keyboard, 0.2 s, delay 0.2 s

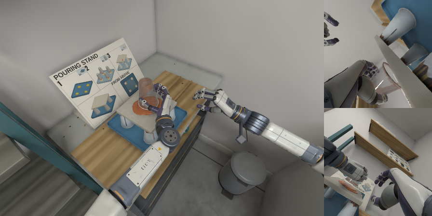R 142 461 421, -78 42 46, -36 -91 21, 34, tips 15 22 124, 24 71 126, 6 72 125, -10 40 66, -21 39 59. L -57 450 451, -73 -11 68, -68 -1 -73, 64, tips 15 -6 125, 21 -86 125, 4 -84 125, -12 -80 122, -28 -82 109. Base. Camera 1515, -1 77 64, 100 1 0

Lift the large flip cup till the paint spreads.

L> d1 r16 s1 x15
